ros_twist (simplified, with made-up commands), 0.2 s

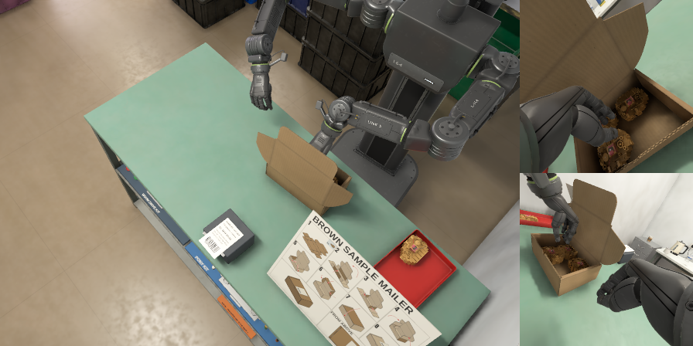R 468 -328 952, -3 37 -93, 91 40 13, 0, tips 13 35 104, 18 42 105, 3 41 104, -11 42 102, -23 44 92. L 518 -107 929, -9 -1 -100, -99 5 9, 14, tips 12 -25 105, 19 -52 108, 4 -51 105, -11 -54 103, -24 -53 93. Base. Camera 1203 162 2084, -40 -27 -88, -63 78 4

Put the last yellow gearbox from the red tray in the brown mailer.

right_twist: {linear: {x: 0.000, y: 0.002, z: 0.000}, angular: {x: 0.00, y: 0.00, z: 0.00}}
right_gripper: {position: 0.000}
right_thumb: {thumb_x: 0.000, thumb_y: 0.000, thumb_z: 0.000}
right_index: {index_x: 0.000, index_y: 0.000, index_z: 0.000}
right_middle: {middle_x: 0.000, middle_y: 0.000, middle_z: 0.000}
right_ring: {ring_x: 0.000, ring_y: 0.000, ring_z: 0.000}
right_little: {little_x: 0.000, little_y: 0.000, little_z: 0.000}
left_twist: {linear: {x: -0.017, y: 0.155, z: 0.022}, angular: {x: 0.00, y: 0.00, z: 0.00}}
left_gripper: {position: 0.035}
left_thumb: {thumb_x: 0.000, thumb_y: 0.000, thumb_z: 0.000}
left_index: {index_x: -0.004, index_y: -0.022, index_z: 0.003}
left_middle: {middle_x: 0.000, middle_y: -0.005, middle_z: 0.000}
left_ring: {ring_x: 0.002, ring_y: -0.012, ring_z: -0.002}
left_little: {little_x: 0.000, little_y: 0.000, little_z: 0.000}
cmd_vel: {linear: {x: 0.000, y: 0.000}, angular: {z: 0.00}}
